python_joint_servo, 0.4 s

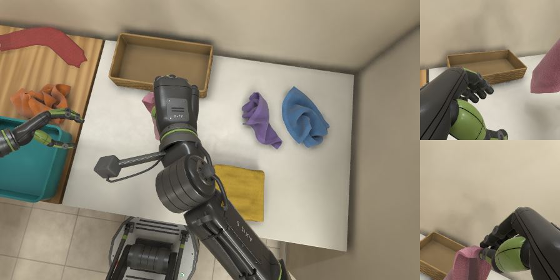R joints 124 44 -94 87 85 -53 51, 605 -145 457, 37 37 -85, 91 6 42, 0, tips 17 40 125, 22 54 127, 4 48 124, -13 47 122, -28 49 109. L joints 65 56 -51 105 85 -52 51, 534 145 238, -1 -71 -71, -99 9 -8, 60, tips 15 -9 124, 21 -84 125, 4 -84 125, -13 -84 122, -27 -87 109. Torso joints 350. Base. Camera 445 -270 897, 19 3 -98, 15 -99 0
right.servo_j([2.169, 0.763, -1.633, 1.522, 1.483, -0.918, 0.887])
right.gripper.move(0.000)
right.move_thumb(0.017, 0.040, 0.125)
right.move_index(0.022, 0.054, 0.127)
right.move_middle(0.004, 0.048, 0.124)
right.move_ring(-0.013, 0.047, 0.122)
right.move_little(-0.028, 0.049, 0.109)
left.servo_j([1.127, 0.984, -0.882, 1.841, 1.484, -0.902, 0.885])
left.gripper.move(0.060)
left.move_thumb(0.015, -0.009, 0.124)
left.move_index(0.021, -0.084, 0.125)
left.move_middle(0.004, -0.084, 0.125)
left.move_ring(-0.013, -0.084, 0.122)
left.move_little(-0.027, -0.087, 0.109)
torso.move(0.350)
base.move(0.000, 0.000, 0.000)

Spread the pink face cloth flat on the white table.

right.servo_j([2.170, 0.765, -1.632, 1.524, 1.484, -0.917, 0.886])
right.move_thumb(0.023, 0.089, 0.092)
right.move_index(0.018, 0.020, 0.109)
right.move_middle(0.005, 0.036, 0.117)
left.servo_j([1.127, 0.986, -0.882, 1.843, 1.484, -0.902, 0.886])
left.move_index(0.021, -0.085, 0.125)
left.move_middle(0.004, -0.085, 0.125)
left.move_ring(-0.013, -0.085, 0.122)
